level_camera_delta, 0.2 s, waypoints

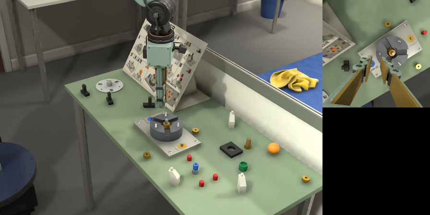R 8 813 1293, 1 100 0, -13 0 -99, 27. Base. Camera 1693, 1 55 84, 100 -1 0

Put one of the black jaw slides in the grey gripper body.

R482503554500493502500 B500500500
